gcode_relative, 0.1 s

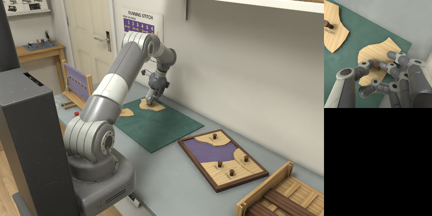R 648 429 40, -13 32 -94, 92 39 0, 13, tips 0 -23 177, 30 33 178, 0 13 175, -30 -25 119. Camera -224 -632 733, 59 65 -48, 74 -67 -1

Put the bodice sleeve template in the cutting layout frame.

G91 G1 X0.0 Y0.0 Z0.0 A0.0 B0.0 C0.0 S0.0
M100 (thumb) 0.0 8.3 -3.7
M100 (middle) 0.0 -2.2 -1.1
